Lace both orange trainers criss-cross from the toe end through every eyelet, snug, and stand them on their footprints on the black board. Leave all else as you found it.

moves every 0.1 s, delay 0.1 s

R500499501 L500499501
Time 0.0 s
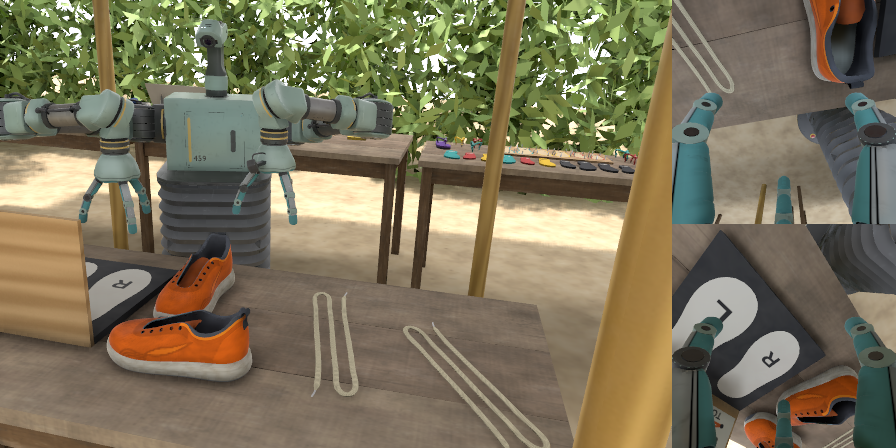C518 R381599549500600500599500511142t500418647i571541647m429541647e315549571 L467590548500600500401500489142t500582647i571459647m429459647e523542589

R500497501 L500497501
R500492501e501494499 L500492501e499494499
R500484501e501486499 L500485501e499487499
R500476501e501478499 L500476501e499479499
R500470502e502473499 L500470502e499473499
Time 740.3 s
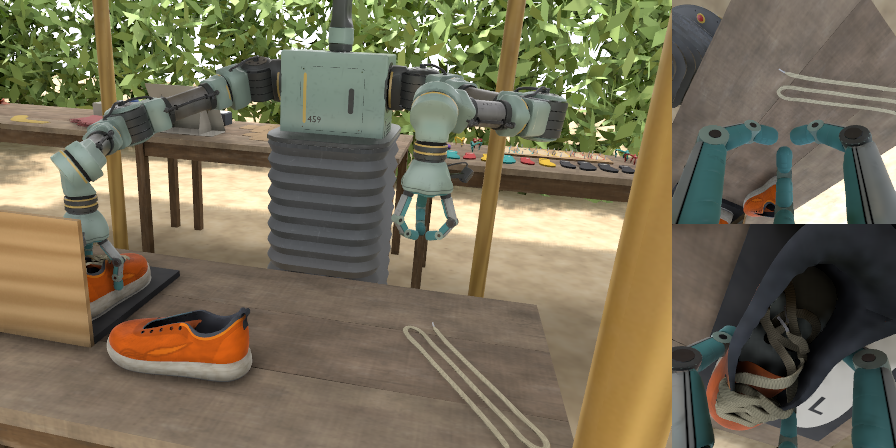C518 R378620508500600500402500521092t500437646i540527647m462532646e380550578 L542584493500600500583501445016t500516633i514492633m485492633e602530530

R500500502
hold
hold
R500498501
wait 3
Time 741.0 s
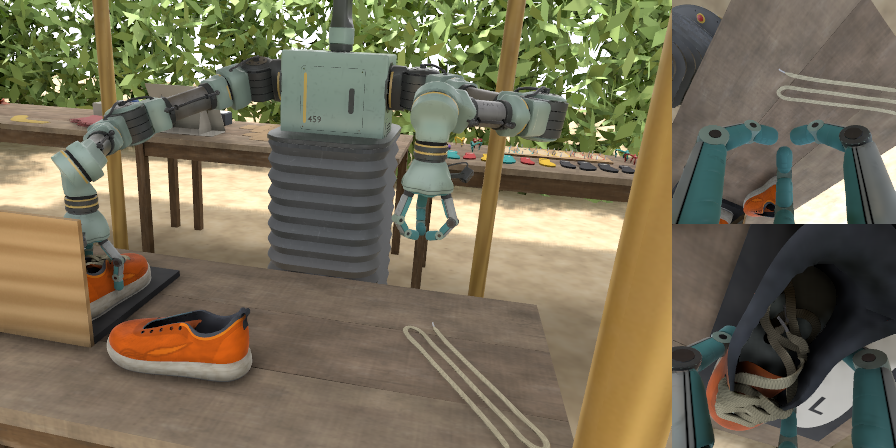C518 R378620508500600500402500521092t500437646i540527647m462532646e380550578 L542584493500600500583501445016t500516633i514492633m485492633e602530530

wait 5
Rt500518501i494493500m517486498
Rt500504504i509501503m499497504
Rt500488502i524510501m477509503
Rt500483500i529513499m467508500
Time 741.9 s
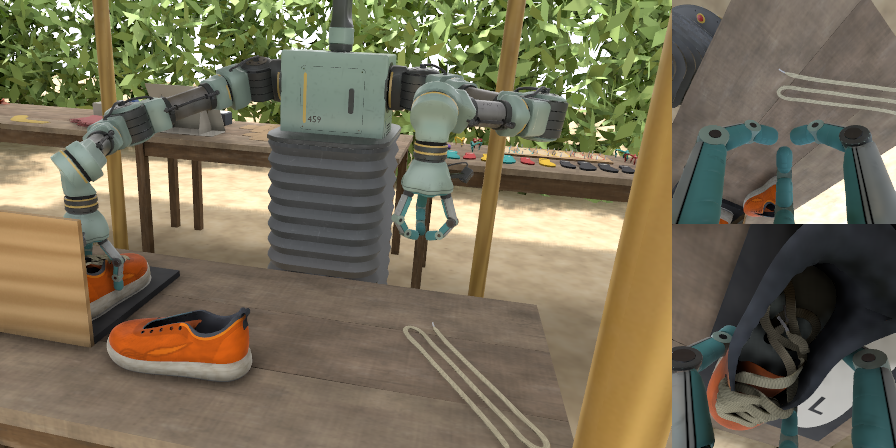C518 R378619508500600500402500521093t500436647i542528648m463533647e380550578 L542584493500600500583501445016t500516633i514492633m485492633e602530530

R500500502500500500500t500484498i523512496m466509495
Ri511506497m483503496
Rm495501498
Ri501500500m501499500
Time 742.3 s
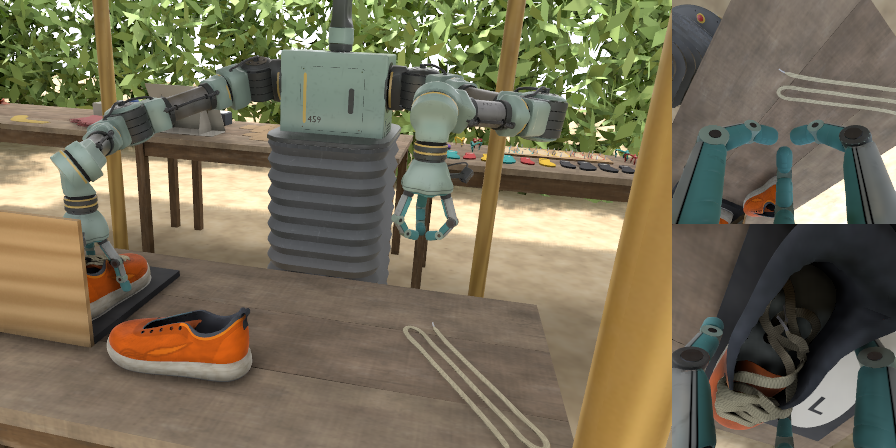C518 R378620508500600500402500521142t500418647i570541647m428542646e380550578 L542584493500600500583501445016t500516633i514492633m486492633e602530530

hold
Rt500501500
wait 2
R501479501
R501459501
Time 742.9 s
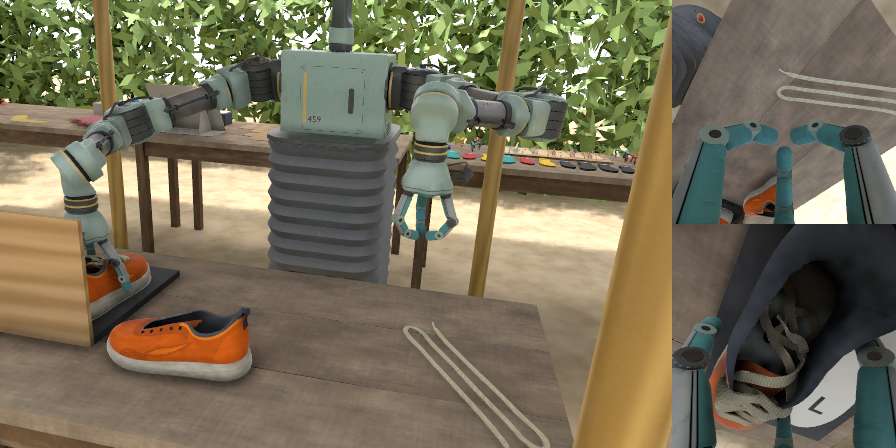C518 R378620508500600500402500521142t500418647i572541647m429541646e380550579 L542584493500600500583501445016t500516633i514492633m485492633e602530530

R500441501
R500436502
R501435502
R501439501
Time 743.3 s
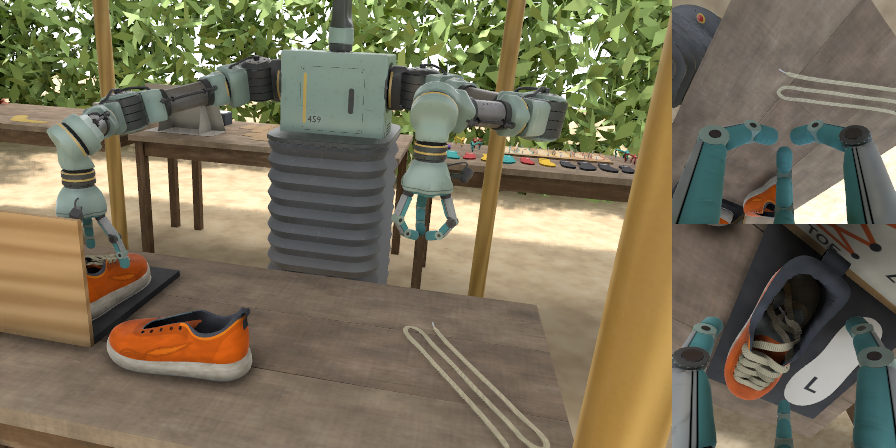C518 R378604508500600500402500521142t500418647i571541647m429541646e377542579 L542584493500600500583501445016t500516633i514492633m485492633e602530530

R501456501
hold
hold
hold
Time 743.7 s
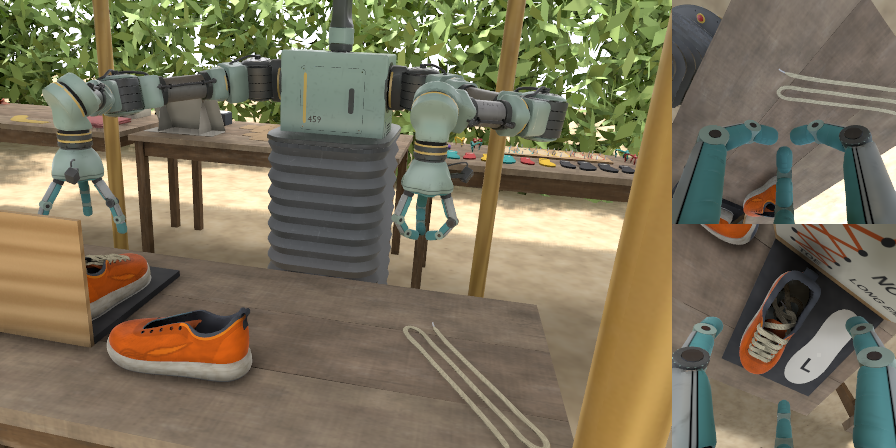C518 R378588508500600500402500521142t500418647i571541647m429541646e375534579 L542584493500600500583501445016t500516633i514492633m485492633e602530530

hold
hold
R520499498499486501500
R540501494498472501500
R557502488497460501500
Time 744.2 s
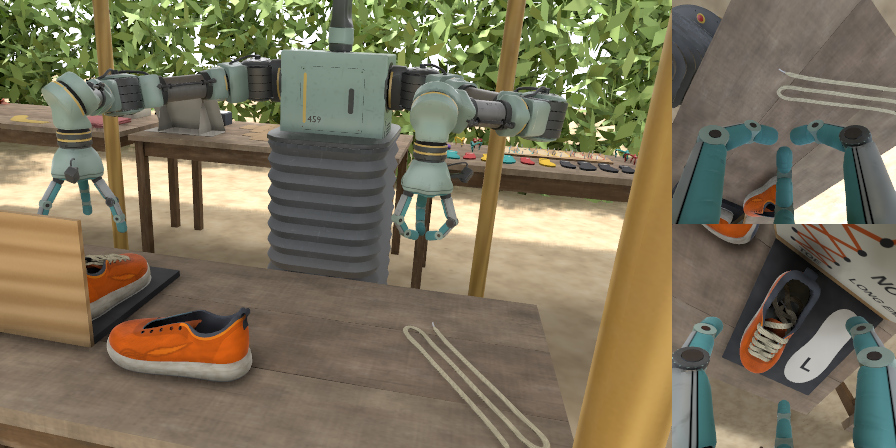C518 R379588508500600500402500519142t500418647i571541647m429541646e375534579 L542584493500600500583500445016t500516633i514492633m485492633e602530530

R560503484497458502500
R558502478497458502500
R556502474497458503500
R553502469497458503500
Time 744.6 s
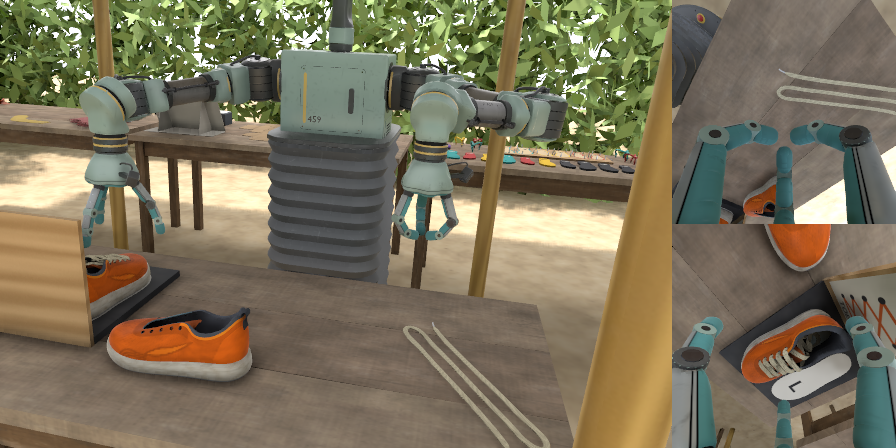C518 R398589502498600496404497472142t500418647i571541647m429541646e381537573 L542584493500600500583501445016t500516633i514492633m485492633e602530530

R550502466497458503500
R547502462497458503500
R545502459497458504500
R542502456497458505500
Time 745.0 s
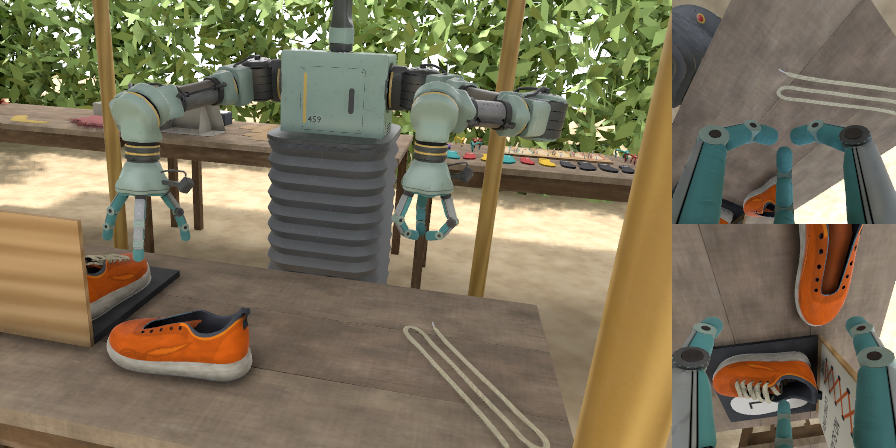C518 R415591490498600492429493430142t500418647i571541647m429541646e394540561 L542584493500600500583501445016t500516633i514492633m485492633e602530530

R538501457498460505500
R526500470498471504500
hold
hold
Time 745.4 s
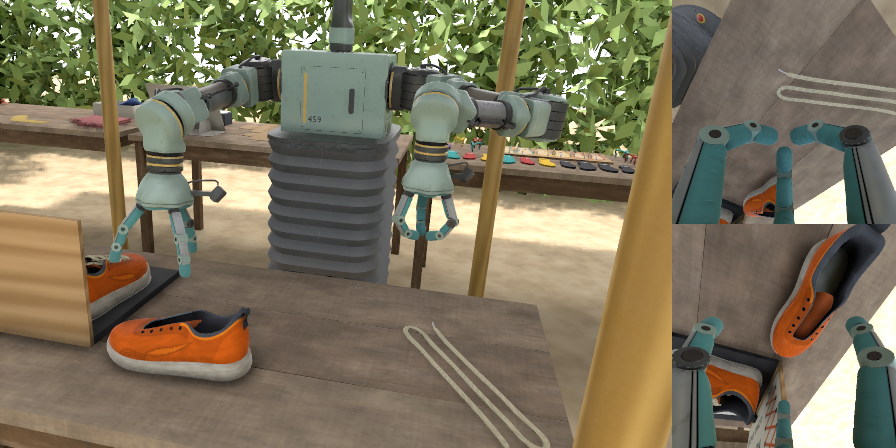C518 R428592475497599490468489406142t500418647i571541647m429541646e413540550 L542584493500600500583501445016t500516633i514492633m486492633e602529530

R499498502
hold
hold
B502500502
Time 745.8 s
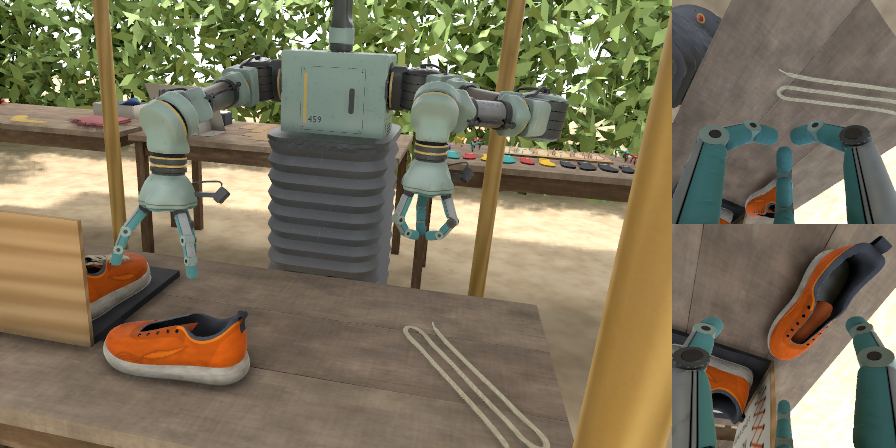C518 R429592474497599488472488405142t500418647i571541647m429541646e414540549 L542584493500600500583501445016t500516633i514492633m486492633e602529530

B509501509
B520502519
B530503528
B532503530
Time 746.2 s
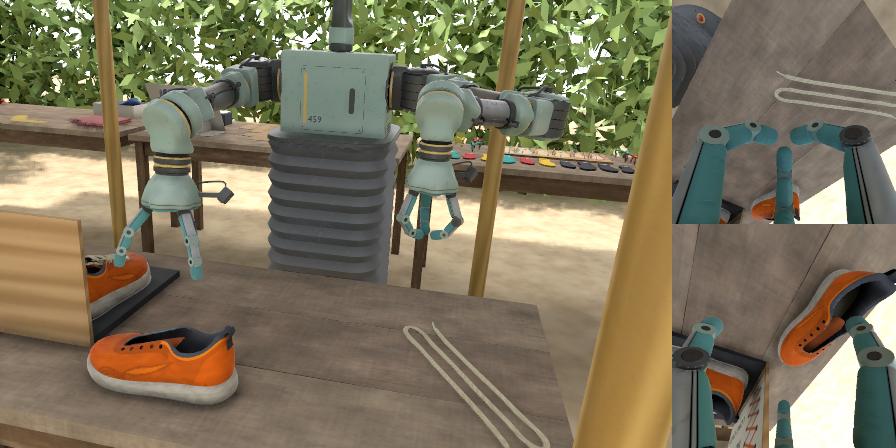C518 R432591470497599488474487404142t500418647i571541647m429541646e416540544 L545583492500600500585500447016t500516633i514492633m486492633e604530529

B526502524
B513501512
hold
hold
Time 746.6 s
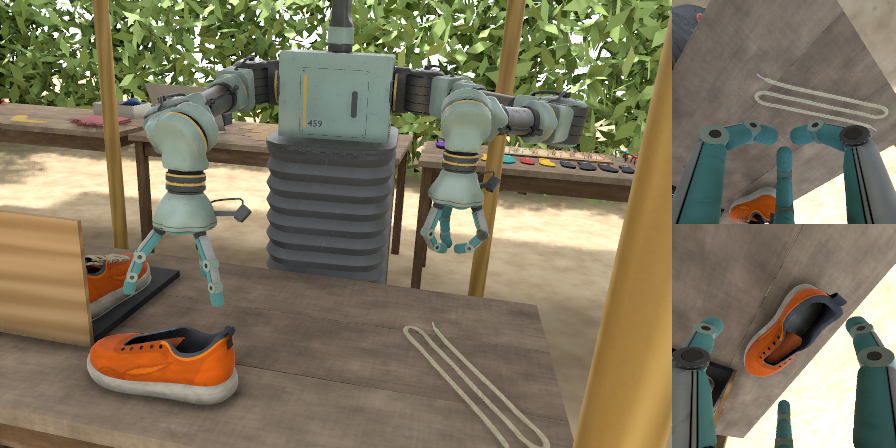C518 R442593451497599489481489403142t500418647i571541647m429541646e420540528 L553586481499600501588501452016t500516633i514492633m485492633e609530526

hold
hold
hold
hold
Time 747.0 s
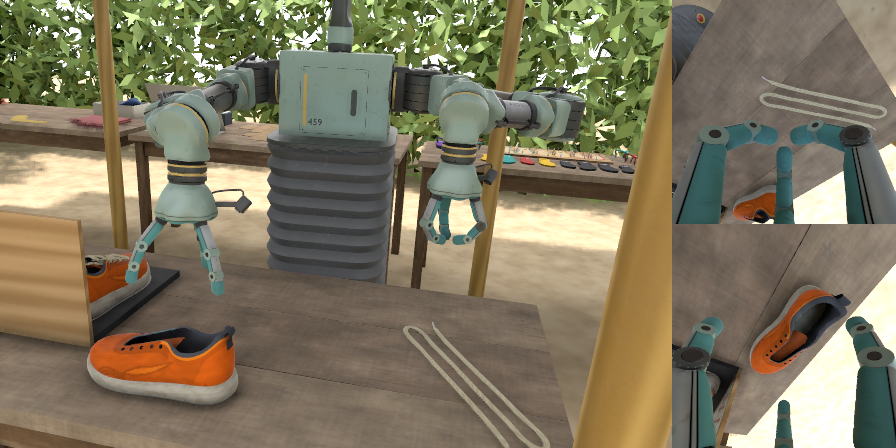C518 R441591456498599487481487403142t500418647i571541647m429541646e420540529 L553583485499600500588500452016t500516633i514492633m485492633e610529526

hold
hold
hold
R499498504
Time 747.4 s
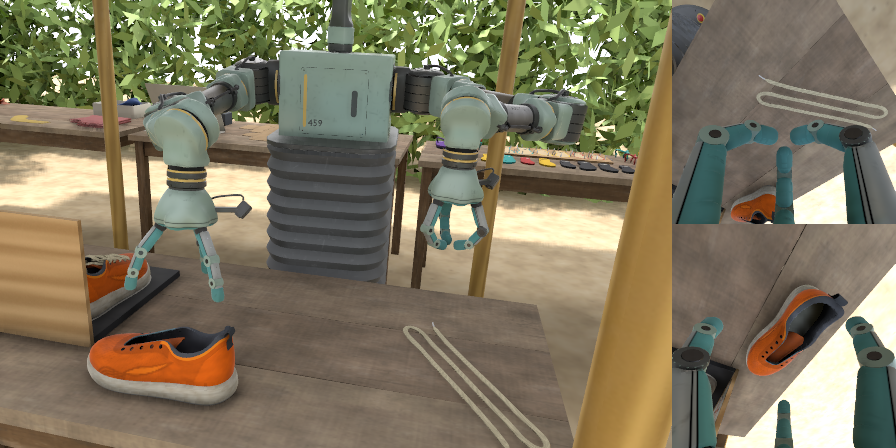C518 R442592454498599488480488403142t500418647i571541647m429541646e420540528 L553584483499600500588501452016t500516633i514492633m485492633e609529526

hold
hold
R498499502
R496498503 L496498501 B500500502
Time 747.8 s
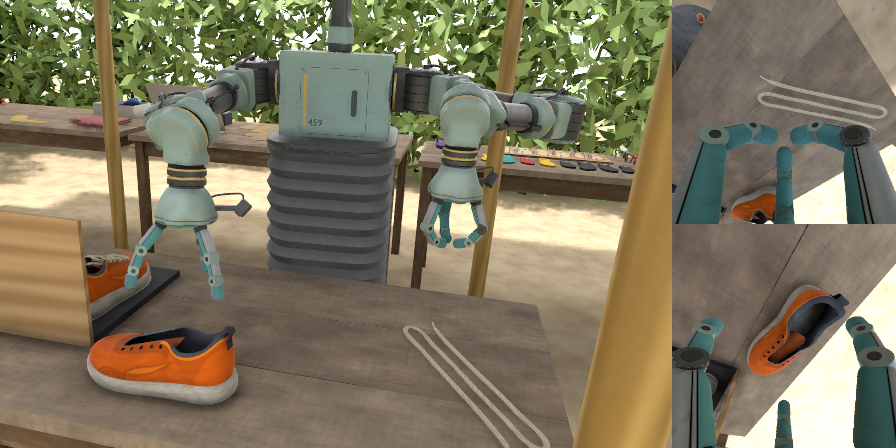C518 R441592454498599488480488403142t500418647i571541647m429541646e420540528 L553584483499600500588501452016t500516633i514492633m485492633e609530526

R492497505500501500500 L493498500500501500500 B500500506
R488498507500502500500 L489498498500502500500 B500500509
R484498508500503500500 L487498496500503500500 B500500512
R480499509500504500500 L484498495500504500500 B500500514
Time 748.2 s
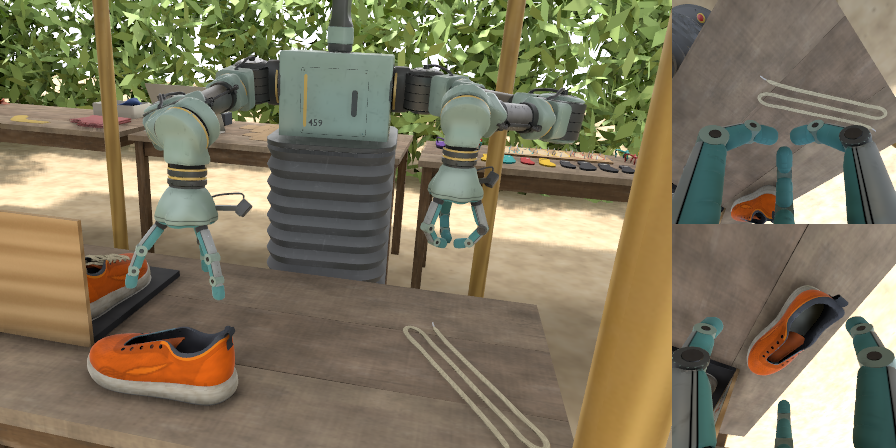C518 R442591454498599488481488403142t500418647i571541647m429541646e419540528 L553584484499600500588501453016t500516633i514492633m485492633e609529526

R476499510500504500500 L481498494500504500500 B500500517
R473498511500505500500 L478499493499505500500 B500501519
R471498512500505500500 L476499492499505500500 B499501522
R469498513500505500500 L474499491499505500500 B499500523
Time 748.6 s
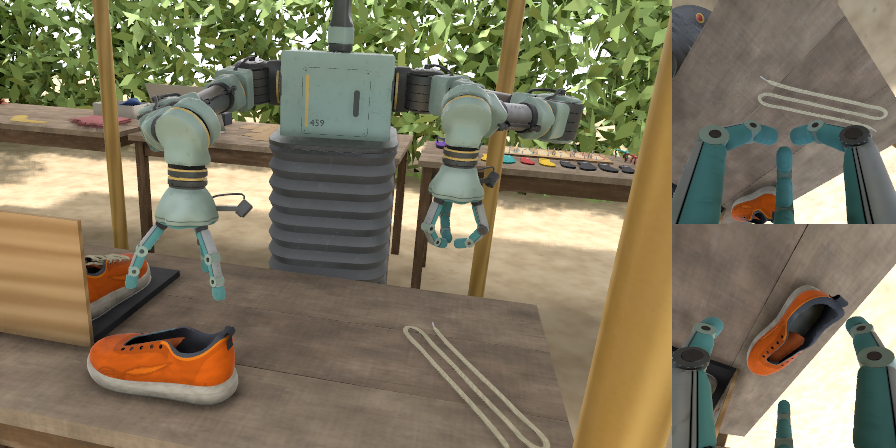C518 R442592454497599488481488403142t500418647i571541647m429541646e416541527 L553584484499600501588501453016t500516633i514492633m485492633e609530528

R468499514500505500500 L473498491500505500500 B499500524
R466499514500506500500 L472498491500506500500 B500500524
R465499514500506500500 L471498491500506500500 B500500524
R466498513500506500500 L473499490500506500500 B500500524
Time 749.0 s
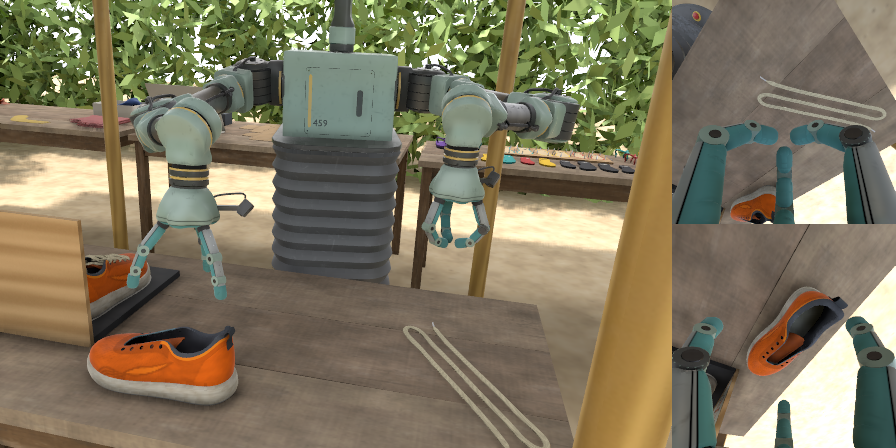C518 R442592454497599488481488403142t500418647i571541647m429541646e413542525 L553584484499600500588501453016t500516633i514492633m485492633e607530530

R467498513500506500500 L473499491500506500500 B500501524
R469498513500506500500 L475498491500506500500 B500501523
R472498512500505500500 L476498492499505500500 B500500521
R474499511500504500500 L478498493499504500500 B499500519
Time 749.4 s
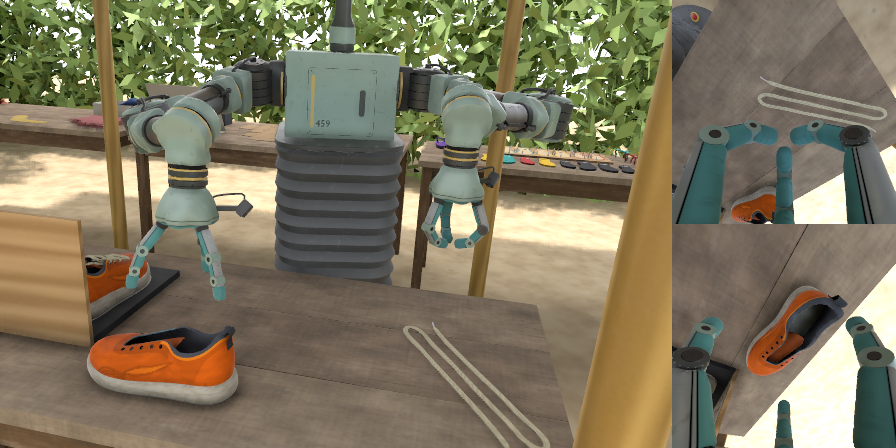C518 R442592454497599488481487403142t500418647i571541647m429541646e410542523 L553584484500600501588501452016t500516633i514492633m485492633e605530532

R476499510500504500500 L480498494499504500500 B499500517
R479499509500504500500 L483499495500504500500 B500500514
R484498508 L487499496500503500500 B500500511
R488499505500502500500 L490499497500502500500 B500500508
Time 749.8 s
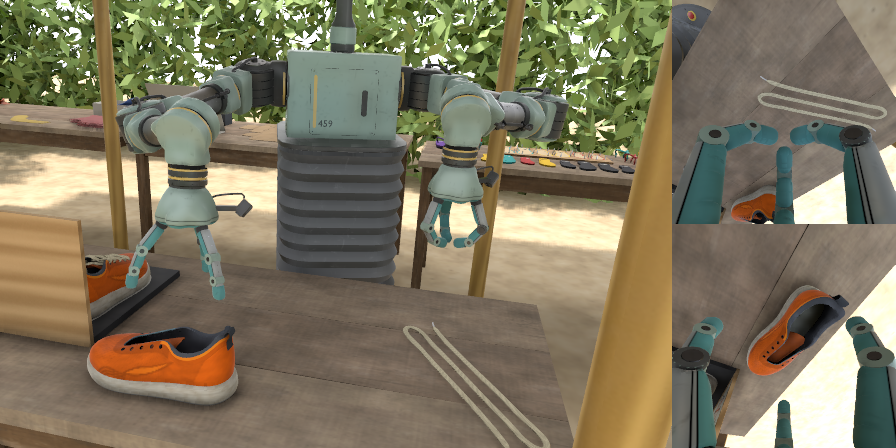C518 R442592454497599488481487403142t500418647i571541647m429541646e407542522 L553584484500600500588500452016t500516633i514492633m485492633e603530534

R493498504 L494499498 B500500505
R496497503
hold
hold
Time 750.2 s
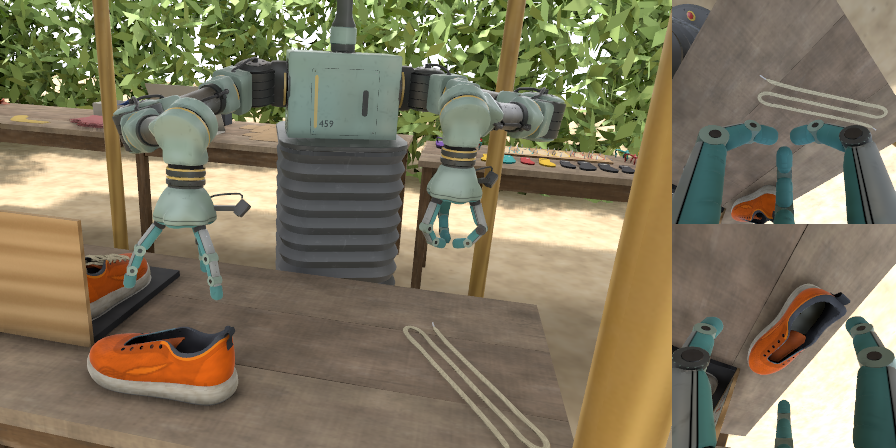C518 R441592454497599488481487403142t500418647i571541647m429541646e406542522 L552584483500600500588500452016t500516633i514492633m485492633e602530534

hold
R500498499
R498498487499501500500
R495498472498503501500
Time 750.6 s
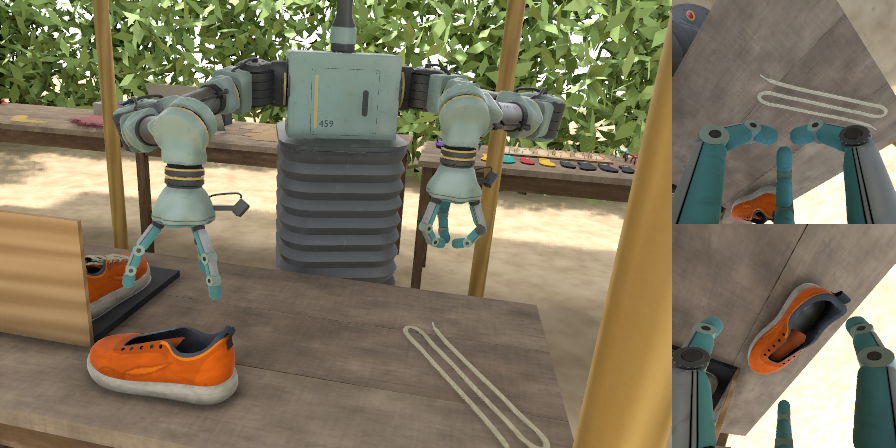C518 R440592454497599488481487403142t500418647i571541647m429541646e406542522 L552584483500600500588500452016t500516633i514492633m485492633e602530534

R493498461497504501500
R492499460497505501500
R494499472
hold
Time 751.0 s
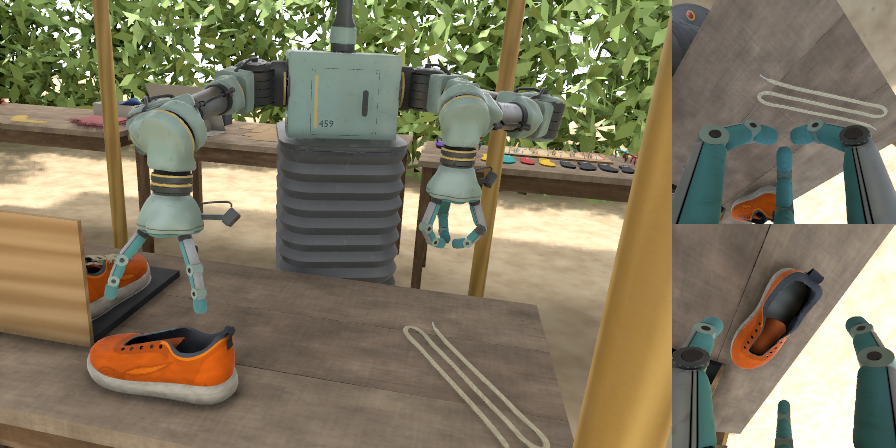C518 R438592442496599486476485404142t500418647i571541647m429541646e415540518 L552584483500600500588500452016t500516633i514492633m485492633e602530534

hold
hold
hold
hold
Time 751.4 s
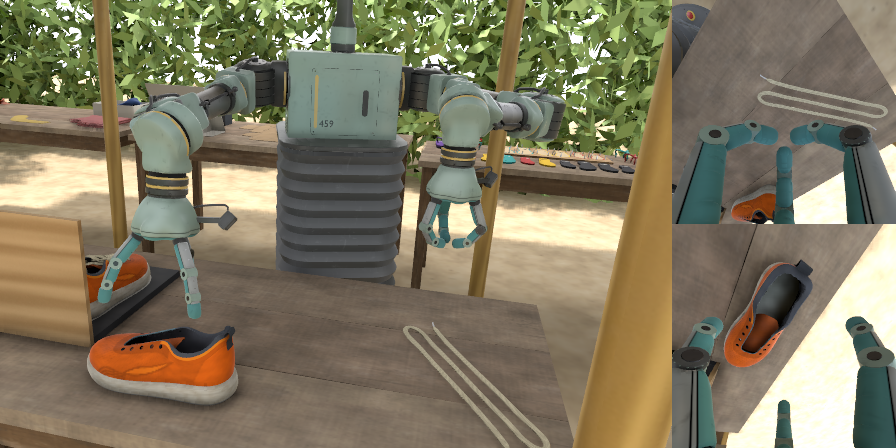C518 R437592439496599485476484404142t500418647i571541647m429541646e419539516 L552584483500600500588500452016t500516633i514492633m485492633e602530534

hold
R501514502
R501530502
R500543502
R500545502
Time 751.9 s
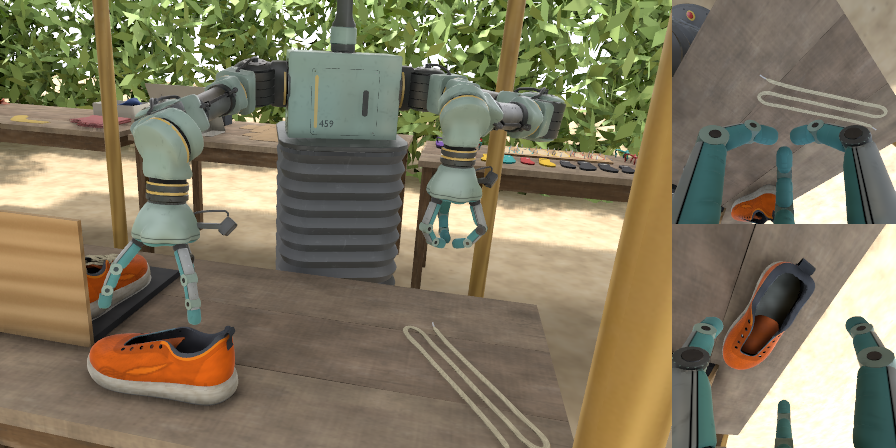C518 R437596439496599485475484404142t500418647i571541647m429541646e419542516 L552584483500600500588500452016t500516633i514492633m485492633e602530534

R500545502
R501544502
R500543502
R501539502
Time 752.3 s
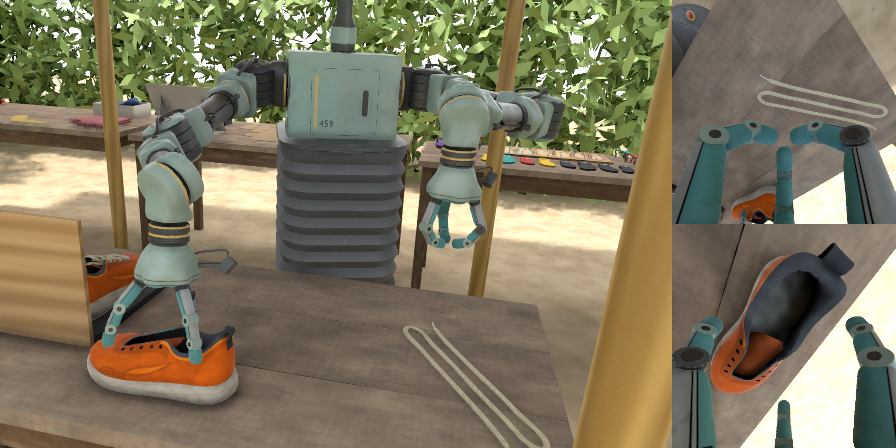C518 R437612439496599485475485404142t500418647i571541647m429541646e422549517 L552584483500600500588500452016t500516633i514492633m485492633e602530534

R500527503
R501513503
hold
Rt500504500i496498500m504498500
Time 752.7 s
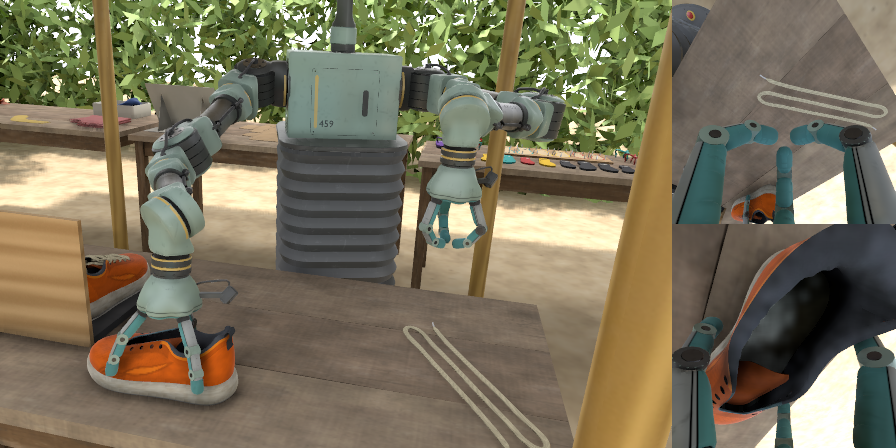C518 R437623439496599485476485404142t500418647i571541647m429541646e426554517 L552584483500600500588500452016t500516633i514492633m485492633e602530534

Rt500505500i495497500m505497500
Rt500505500m505497500
Rt500504500i497498500m504498500
Ri497498500m504498500
Rt500498500i497498500m504498500
Ri497498499m504498500
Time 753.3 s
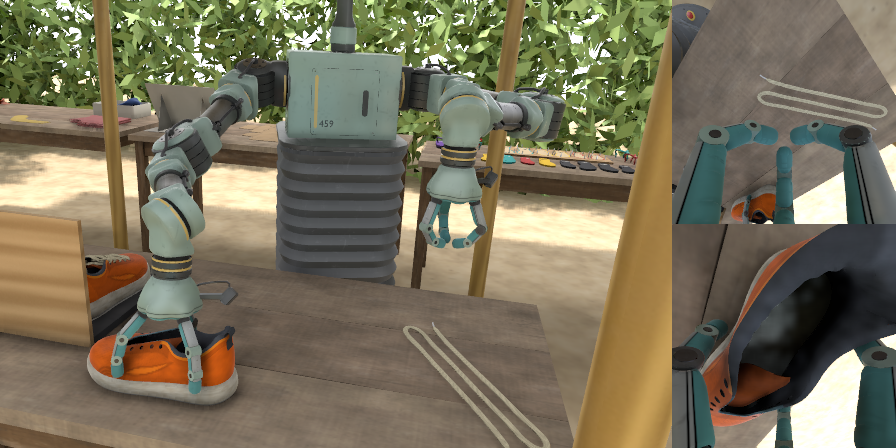C518 R437623439496599485476484404132t500423646i564536647m438536647e426554517 L552584483500600500588500452016t500516633i514492633m485492633e602530534

Ri497499499m504498500
Ri496498500m504498500
Ri495498500m504498500
Ri495497500m504497500
Ri496498500m504497500
Ri496497500m504497500
Ri495497500m504498500
Rm504498500
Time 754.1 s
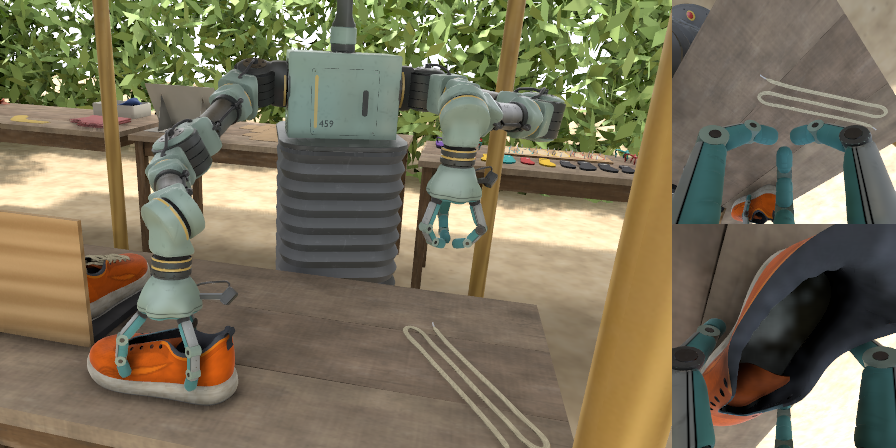C518 R437623439496599485476484404119t500422647i554531647m447530647e426554517 L552584483500600500588500452016t500516633i514492633m485492633e602530534

Ri495497500m504498500
Ri495497500m504497500
Ri495497500m504497500
Ri495497500m505497500
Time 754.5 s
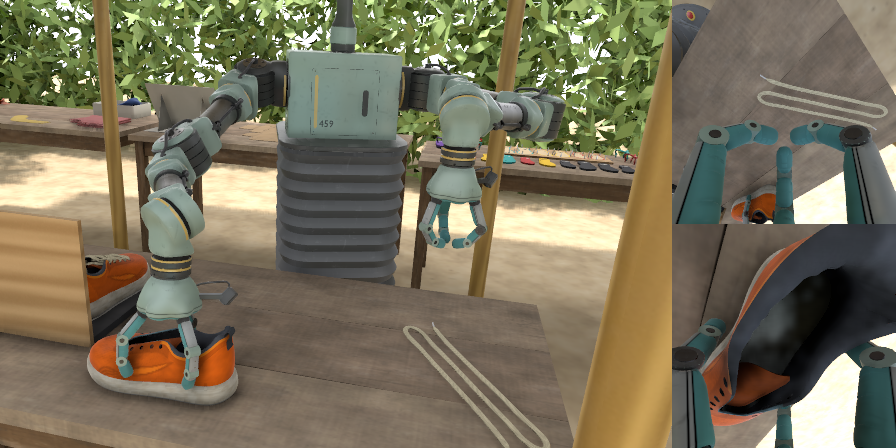C518 R437623439496599485476484404113t500422647i549528646m450529646e426554517 L552584483500600500588500452016t500516633i514492633m485492633e602530534

Ri495497500
Ri495497500
Ri496497500m505497500
Ri496497500m504497500
Ri496498500m504497500
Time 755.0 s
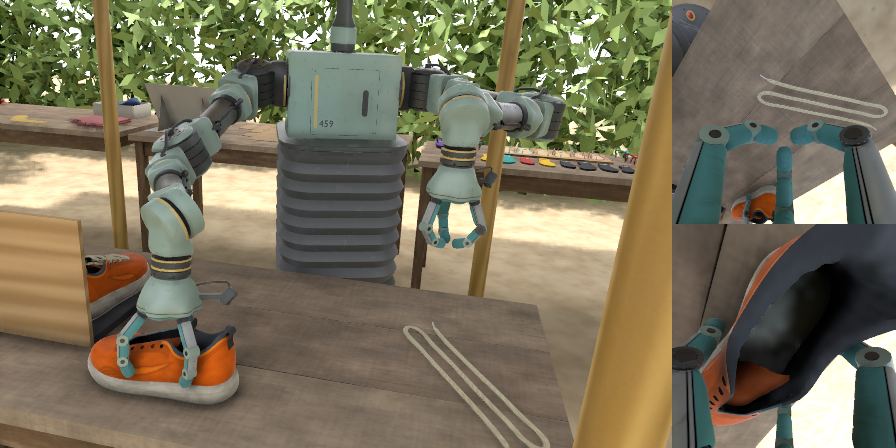C518 R437623439496599485476484404106t500421646i542524646m453528646e426554517 L552584483500600500588500452016t500516633i514492633m485492633e602530534

Ri495498499m504497500
Ri496498498m504497500
Ri496497497m504497500
Ri499499500m504497500
Rm504497500
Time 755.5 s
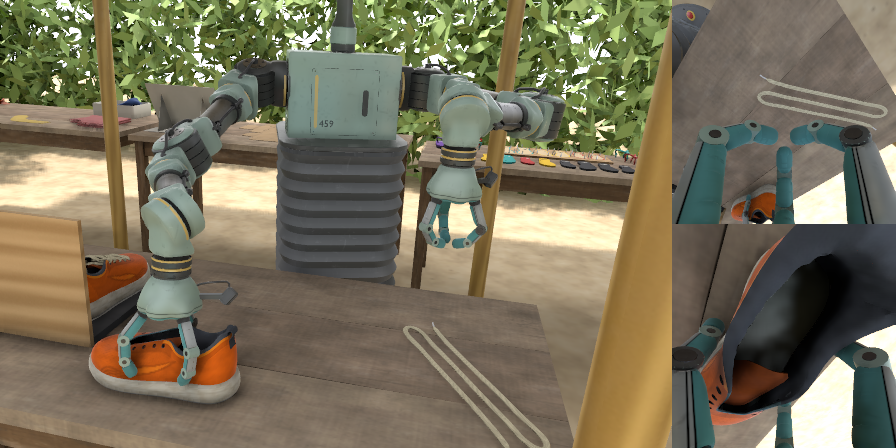C518 R437623439496599485476484404102t500420646i538522645m455527646e426554517 L552584483500600500588500452016t500516633i514492633m485492633e602530534

Rm504497500
Rt500518502i491495498m507495500
Rm507495500
Rt500517501i492495496m508494499
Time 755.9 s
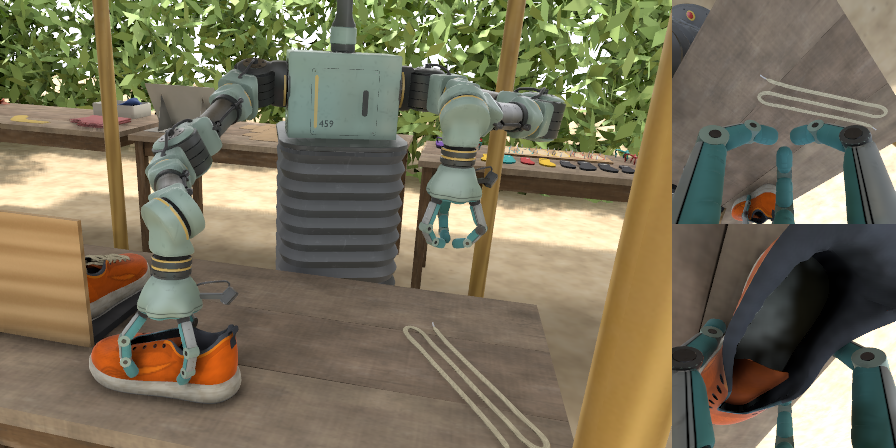C518 R437623439496599485476484404097t500424646i536522645m457527647e426554517 L552584483500600500588500452016t500516633i514492633m485492633e602530534

Rt500516501i491493494m510492499
R500499502t500514501i489492493m513491499
Rt500516501i488491492m514489498
Rt500517501i488490491m515488497
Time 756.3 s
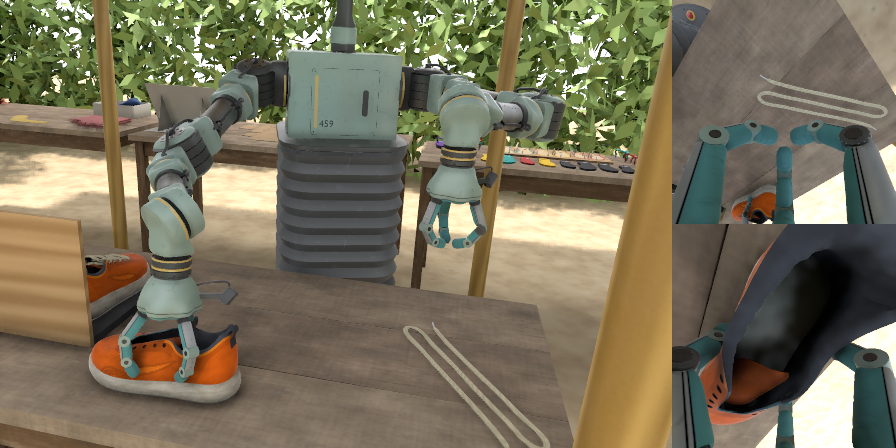C518 R437623439496599486476485404088t500431646i532521642m460526647e427554517 L552584483500600500588500452016t500516633i514492633m485492633e602530534

Rt500518501
Rt500519501i489489494m512489498
Rt500520501i489488494m512488497
Rt500521501i489487494m513487497
Rt500522501i488486494m514486496
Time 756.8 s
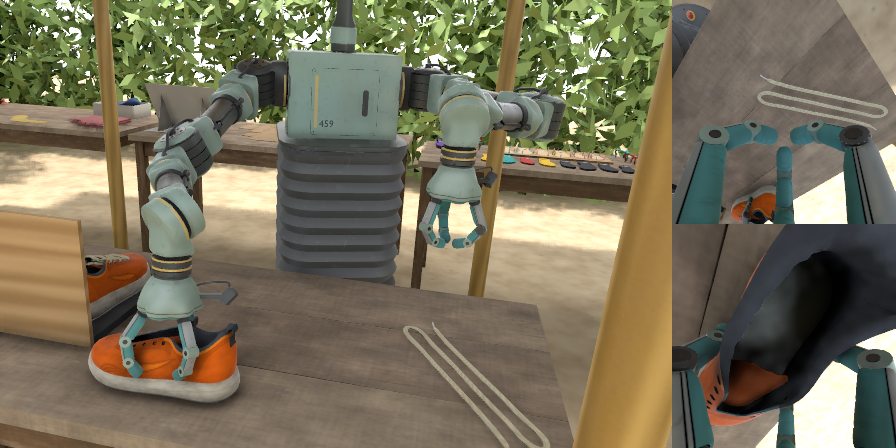C518 R437623439495599486475485404084t500432645i530522639m464526646e427554517 L552584483500600500588500452016t500516633i514492633m485492633e602530534

Rt500523501i488485493m515485496
Rt500524501i487485493m516484496
Rt500525501i486484493m517483495
hold
R501496503
R502486504
R505476507499498500500i487483493
R513473518500489500500
R523479530502479500500
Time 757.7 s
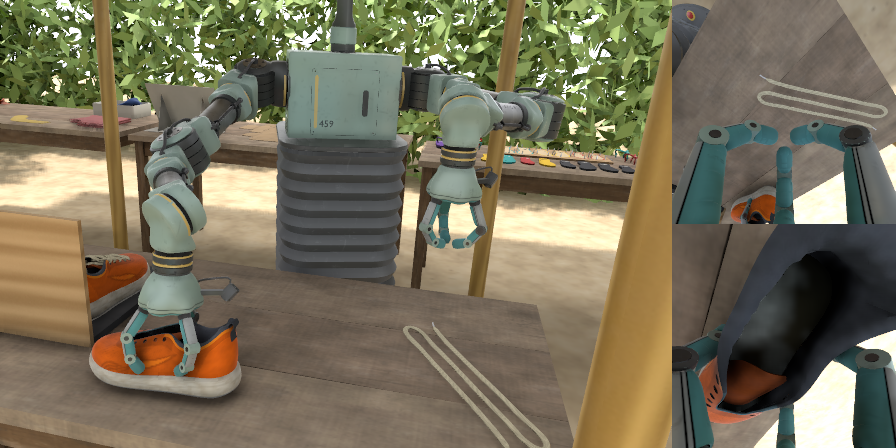C518 R437620440495599485476484404082t500433645i530521639m465525646e424553518 L552584483500600500588500452016t500516633i514492633m485492633e602530534

R531488542503471500500e475506511
R536494546503467500500e480506510
R538497549503466501500
R539498549503466501500m515482495
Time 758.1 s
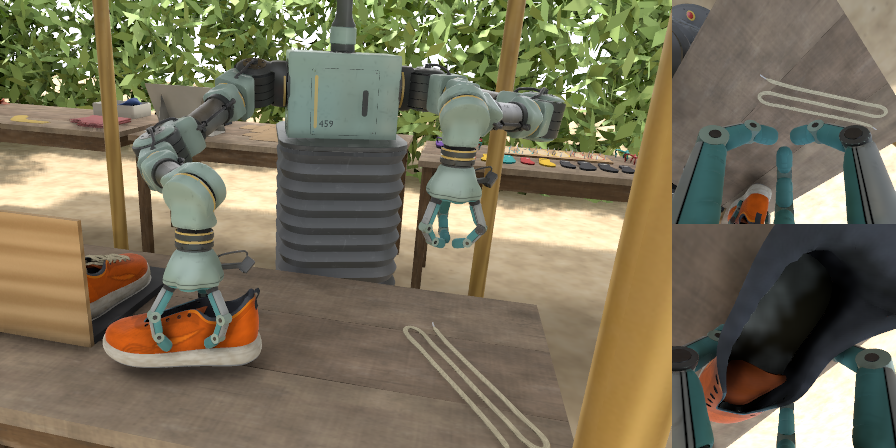C518 R447615451499599486503486401082t500433645i530521639m465525646e414555522 L552584483500600500588500452016t500516633i514492633m485492633e602530534

R539498549503466500500
R539498548502466499500
R539498548502466499500
R539498548501466499500
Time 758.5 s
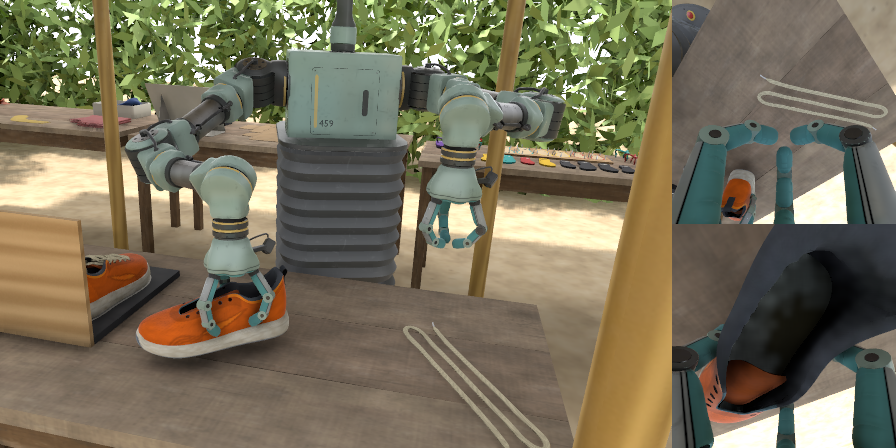C518 R460615466504599489542489410082t500433645i530521639m465525646e410557525 L552584483500600500588500452016t500516633i514492633m485492633e602530534

R538498548501466499500
R538498548500466499500
R538498548500466499500
R539498549499466498500t501523501i487485494m514481494
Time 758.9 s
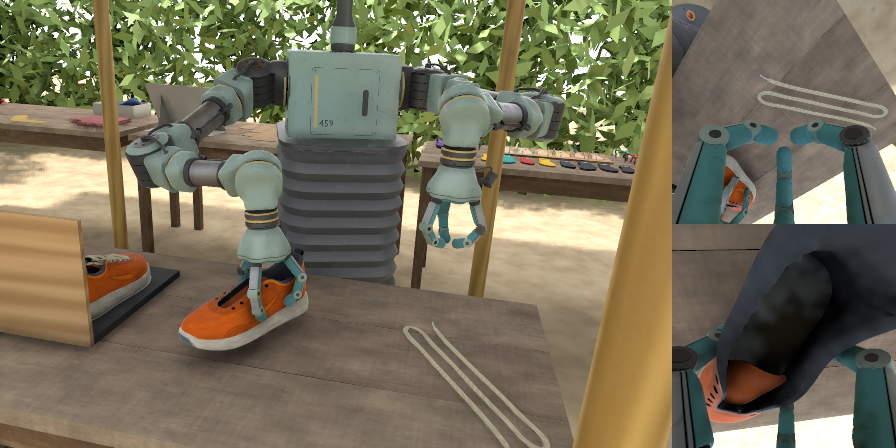C518 R474615482509599492574488433082t500433645i530521639m465525646e410560526 L552584483500600500588500452016t500516633i514492633m485492633e602530534

R539498548499466498500
R538499547499467498500
R532503540499471498500e518516500
R525509532499477498500
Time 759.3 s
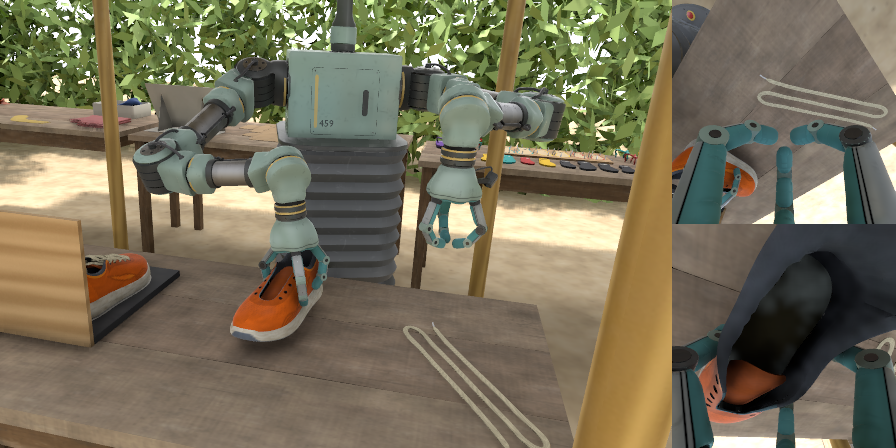C518 R487615498513599495593486467082t500433645i530521639m465525646e414563526 L552584483500600500588500452016t500516633i514492633m485492633e602530534

R515514520500486499500
R507516510
R502514503
R499510501
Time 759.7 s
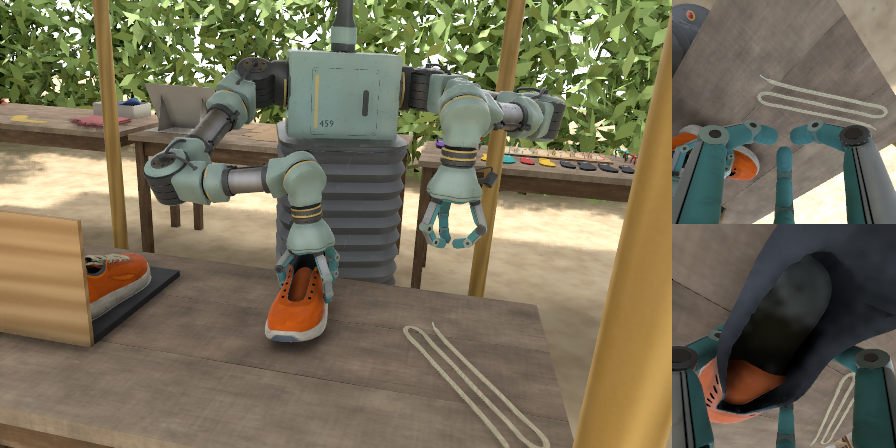C518 R494620506516599498598484488082t500433645i530521639m465525646e418569527 L552584483500600500588500452016t500516633i514492633m485492633e602530534

R499505501
hold
R500500501
hold
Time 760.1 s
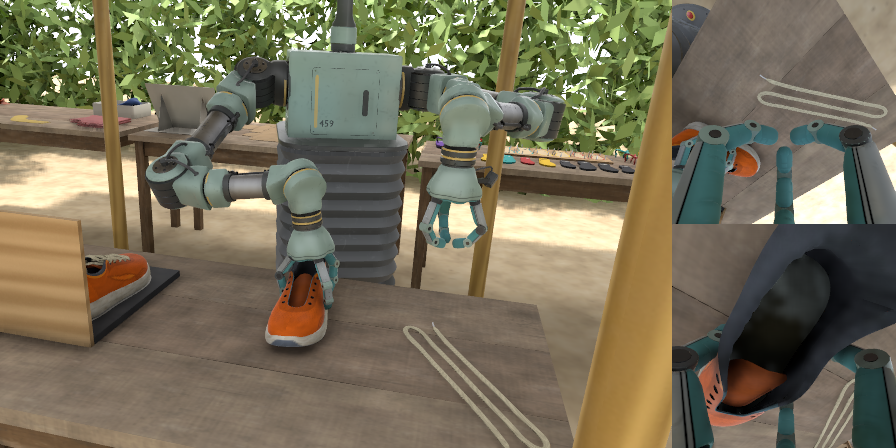C518 R494623506515599497598484488082t500433645i530521640m465525646e418570528 L552584483500600500588500452016t500516633i514492633m485492633e602530534

hold
Rt501518501i489490495m511486496
R499500501t500506501i496496499m504495499
Rt500499500i501500501m499500501
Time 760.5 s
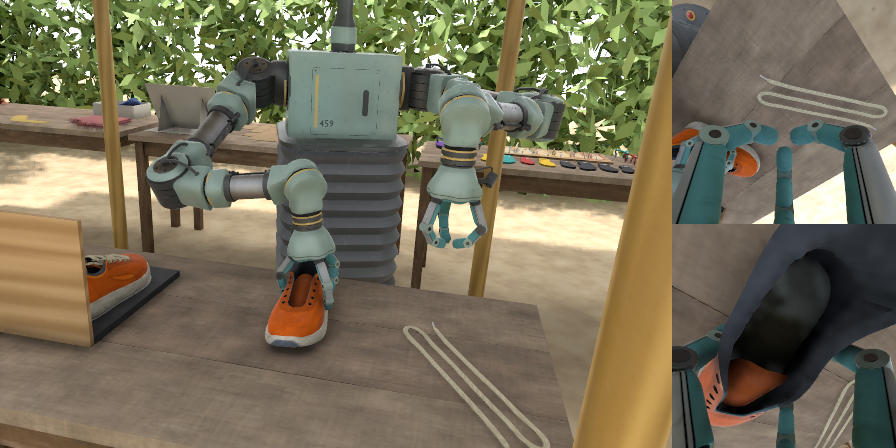C518 R494623506515599497598485488082t500432645i530521640m465525646e418570528 L552584483500600500588500452016t500516633i514492633m485492633e602530534

Rt500498500i502501503m498501501
Rt500496500i503501505m497501501
Rt500496499i503501505m497501500
Rt500492500i521509504m482507499
